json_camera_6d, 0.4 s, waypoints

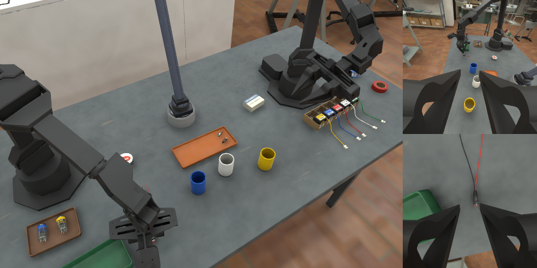R -136 261 709, -5 62 78, 97 -16 19, 30. L 236 -87 672, -80 59 9, -45 -70 56, 28. Camera 750, 0 -65 -76
{"right": {"position": [-0.136, 0.261, 0.709], "rotation": [-0.242, -0.770, 0.590, 0.969, -0.159, 0.189], "gripper": 0.030}, "left": {"position": [0.236, -0.087, 0.672], "rotation": [-0.392, -0.405, -0.826, -0.450, -0.699, 0.556], "gripper": 0.028}}

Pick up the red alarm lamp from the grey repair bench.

{"right": {"position": [-0.126, 0.275, 0.729], "rotation": [-0.248, -0.768, 0.591, 0.967, -0.163, 0.194], "gripper": 0.030}, "left": {"position": [0.236, -0.087, 0.672], "rotation": [-0.393, -0.405, -0.826, -0.450, -0.699, 0.556], "gripper": 0.028}}
